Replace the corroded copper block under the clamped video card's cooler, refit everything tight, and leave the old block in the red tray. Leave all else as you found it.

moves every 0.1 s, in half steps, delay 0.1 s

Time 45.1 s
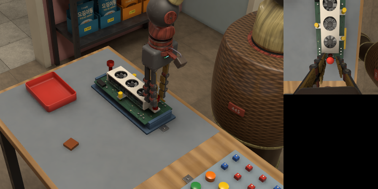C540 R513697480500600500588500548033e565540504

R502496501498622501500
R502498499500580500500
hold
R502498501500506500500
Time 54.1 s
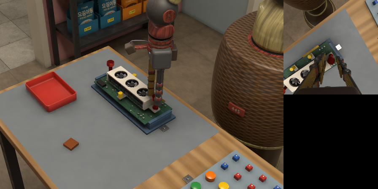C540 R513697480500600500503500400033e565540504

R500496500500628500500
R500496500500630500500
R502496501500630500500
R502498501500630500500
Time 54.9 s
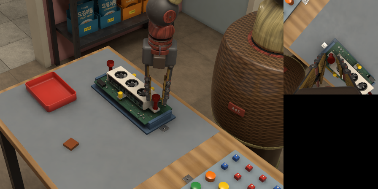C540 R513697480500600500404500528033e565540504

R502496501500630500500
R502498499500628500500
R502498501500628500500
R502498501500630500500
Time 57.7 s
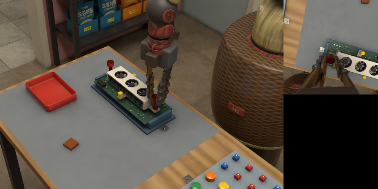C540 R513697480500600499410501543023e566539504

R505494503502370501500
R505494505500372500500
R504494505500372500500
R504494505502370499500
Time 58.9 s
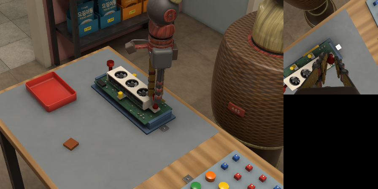C540 R513696480500600500514500401023e566539504

hold
R501486502
R501474502
R501456502
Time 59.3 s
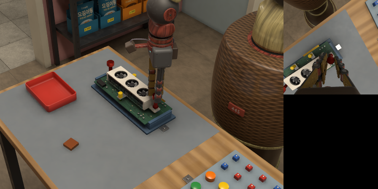C540 R513694480500600500513500401023e567538505

R506446500500506500500
R519446495500530500500
R537458490500560500500
R566480482500584500500
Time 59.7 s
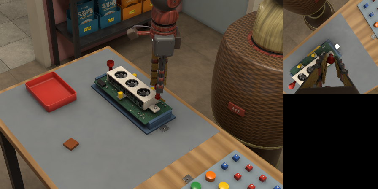C540 R516685479500600500500500400023e573534507

R587496478500594500500
R601518475498598499500
R597536476498600499500
R582562482498602499500
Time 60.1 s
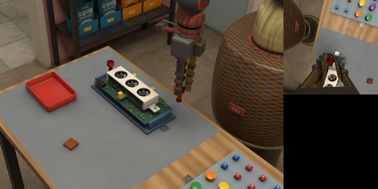C540 R533686475499600500440500420023e583531508

R562580485498600499500
R539588491498592499500
R520582497498580499500
R507560502498550499500
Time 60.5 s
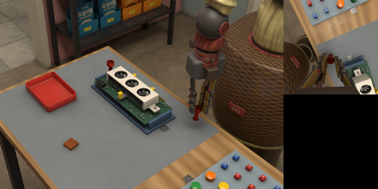C540 R544704471500600501402500480023e577539498

R503538503498522501500
R501520504
R501512502
hold
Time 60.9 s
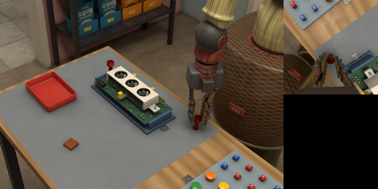C540 R544710472500600500400500490023e573542495

hold
R501502502500498500519
hold
hold
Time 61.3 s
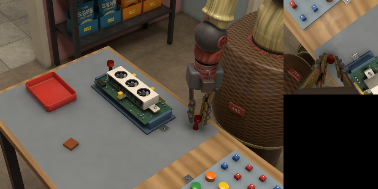C540 R544710472500600500401500490023e573543494

hold
R501502502
hold
hold
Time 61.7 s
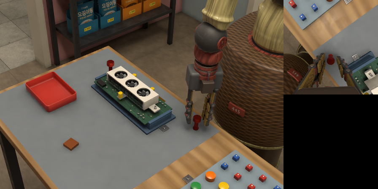C540 R544711471500600500401500489042e573543494

hold
R501492502
R501470502
R499444502500504500500
R493426506500524500500
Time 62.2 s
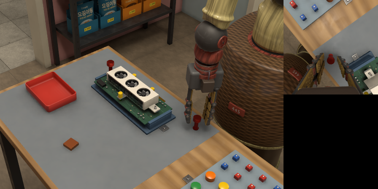C540 R544709472500600500401500489042e574542495

R487424514500550500500
R473430524500582500500
R459440534499602498500
R447456541499614498500
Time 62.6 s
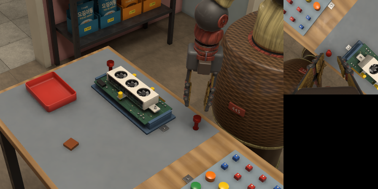C540 R542695474499600500402499520042e583534504

R440468547500618500500
R439480550502618499500
R439486552502618499500
R438492552500618500500
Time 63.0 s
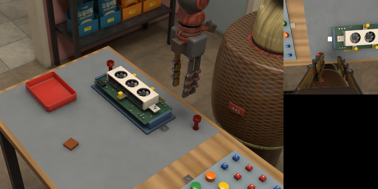C540 R530688482500600500447500585042e582532510

R438494552501618502500
R438496552502618501500
R438498552502618499500
R437498550500618500500
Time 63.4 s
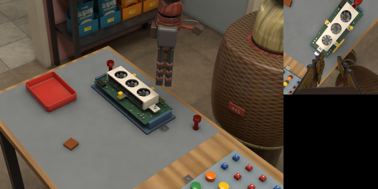C540 R516687494501600500536500593042e574533513

R437500550501618502500
R439498550502618501500
R439498552502618501500
R439498550502616501500
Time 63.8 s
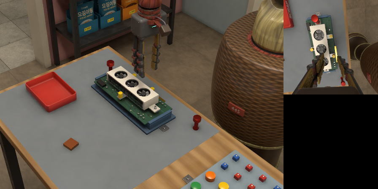C540 R505687503501600499589500546042e568535516

R437498550501616502500
R436496548501618502500
R439498550501618502500
R441500549502616501500
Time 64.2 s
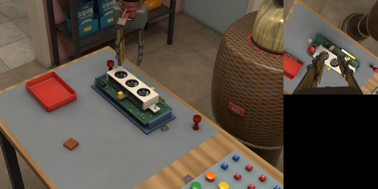C540 R490687514501600499590499457042e558539520

R444504546502612501500
R454512537501594502500
R469518525501572502500
R487514514501540502500
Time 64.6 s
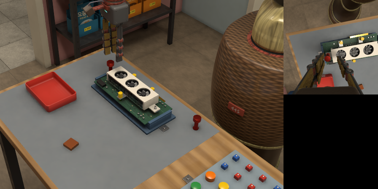C540 R479689523501600499540499408042e550543524

R497502503501516502500
hold
hold
hold
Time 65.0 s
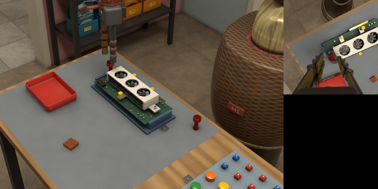C540 R478690524500600500528500404042e550544524

hold
R502516501
R504532501
R504538499
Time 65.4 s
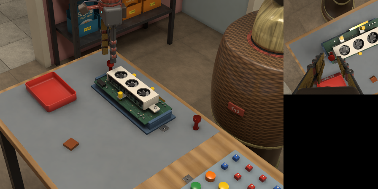C540 R478691524500600500529500404042e549544524

R502524499
R502510499
hold
hold
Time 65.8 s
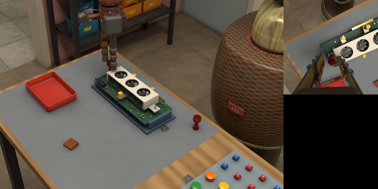C540 R478698524500600500529500404042e546548524

hold
hold
R501496498
R500496494500498500471
hold
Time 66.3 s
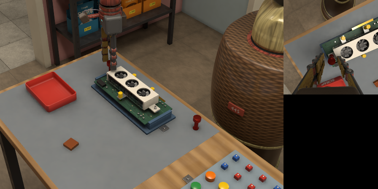C540 R478698523500600500529500404042e546548524

hold
hold
hold
hold
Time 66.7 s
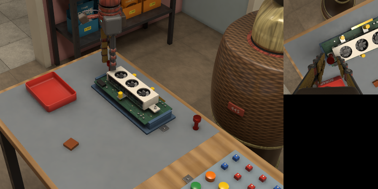C540 R478697523500600500530500404031e545548523

hold
hold
hold
hold
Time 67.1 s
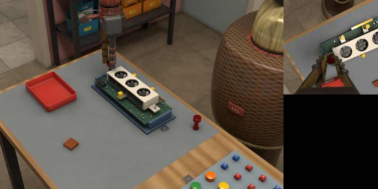C540 R478698523500600500529500404023e545548523

R502496499500492500500
R502496499500452500500
R502496499500406500500
R502496499500378500500
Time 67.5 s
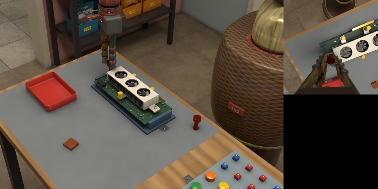C540 R478698523500600500540500408023e545548523

R502496499500374500500
R502496499500374500500
R502496499500374500500
R504496499500372500500
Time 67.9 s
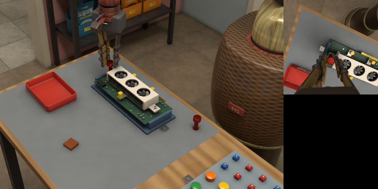C540 R478697523501600500598499480023e545548523

R504496499500372500500
R504496499500374500500
R504496499500374500500
R504496499500374500500
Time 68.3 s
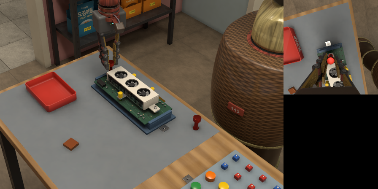C540 R477697523500600500584500554023e545548523

R506496498500374500500
R506496498500374500500
R506496500500374500500
R506496500502374499500
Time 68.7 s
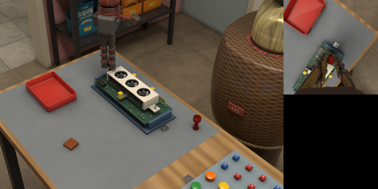C540 R477697523500600500512500599023e546548523

R506496500502372499500
R506496500502372499500
R506496500502374499500
R505496503502374499500
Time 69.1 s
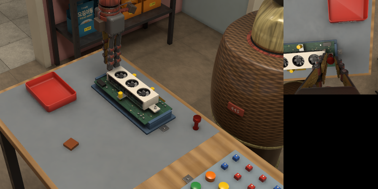C540 R477697523500600500424500565023e546548523

R505496503502374499500
R505496503502374499500
R505496503502374499500
R505496503502372499500
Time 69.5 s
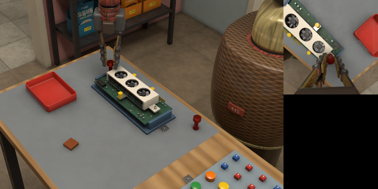C540 R477697522500600499400500494023e546548523

R503496503502372499500
R503496503502374501500
R502496501501382502510
R502496501500422500500
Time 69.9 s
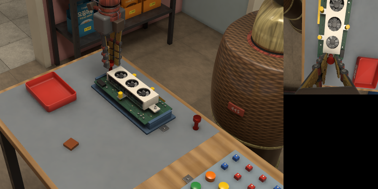C540 R478697523500600500450500413023e546548523

R502496501500474500500
R502496501500542500500
R502496501501596502500
R504496501500624500500
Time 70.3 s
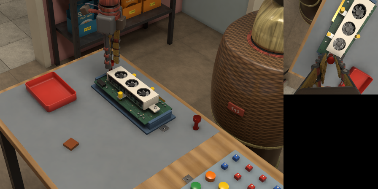C540 R478697523500600499453500412033e546548523

R504496499500630500500
R502496499500630500500
R502498499500630500500
R502498501500628500500
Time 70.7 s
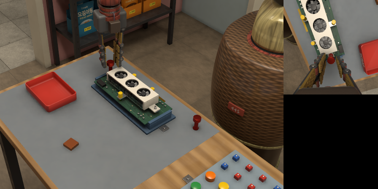C540 R478697523500600500405500470033e546547523

R502496501500628500500
R502496499500630500500
R504496499500630500500
R504496499500630500500
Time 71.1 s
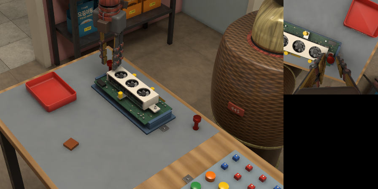C540 R478697523500600500424500565033e545548523

R502496501500630500500
R502496501501630502500
R502498501501628502500
R504496499498628501500
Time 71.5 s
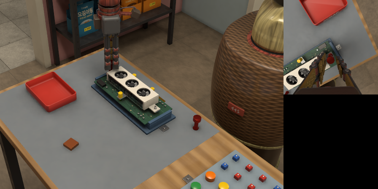C540 R478697523500600501504499600033e546548523

R504496499498628501500
R502496501498630501500
R502496499500630500500
R502496499500630500500
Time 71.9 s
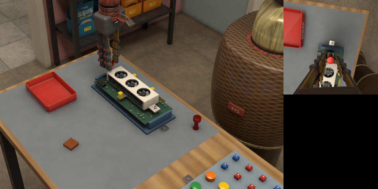C540 R478697523500600500580500560033e546548523

R502496499500628500480
R504498501500628500500
R504496501500622500500
R504496499501580502500
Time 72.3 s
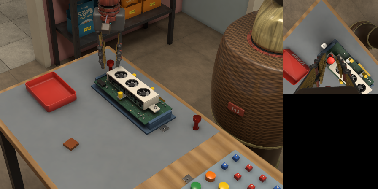C540 R478697523501600500599499486033e545548523

R502496499501534502500
hold
hold
hold
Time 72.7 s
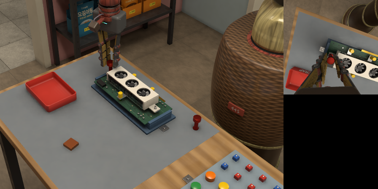C540 R478697523500600500588500452023e546548523

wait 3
R504496499
hold
hold
R504496499500450500500
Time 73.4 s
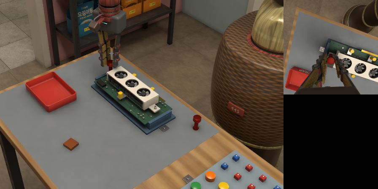C540 R478697523500600500588500452023e546548523

R504496499500400500500
R504496499500372500500
R503496497500370500500
R506496498499370498500
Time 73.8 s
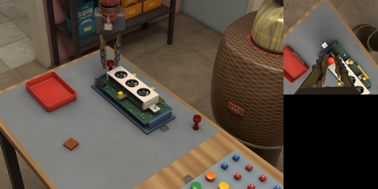C540 R478697523500600500597500526023e546548523

R506496498499370498500
R506496498499370498500
R506496498502368499500
R506496498502368499500
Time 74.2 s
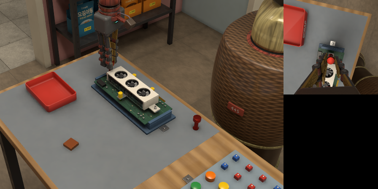C540 R477697523499600500540500592023e546547523

R506496498501370498500
R506496498501370498500
R506496498501370498500
R506496500500370500500
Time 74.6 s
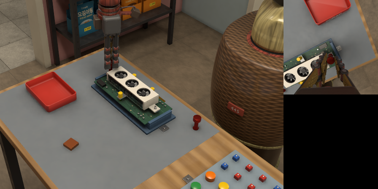C540 R477697523500600500464500593023e546547523

R506496500502370499500
R506496500502368499500
R506496500502368499500
R506496500500370500500
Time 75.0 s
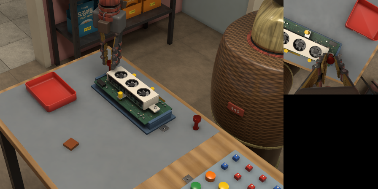C540 R477697523500600500404500530023e546547523

R506496500502370499500
R506496500502370499500
R504496501502370499500
R504496501500370500500
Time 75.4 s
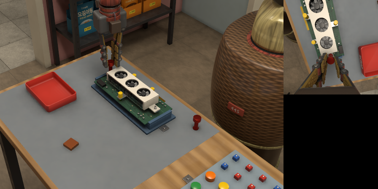C540 R478697523500600500424500435023e546547523

R504496501500378500510
R504496501502418499500
R504496501502472499500
R504496501500542500500
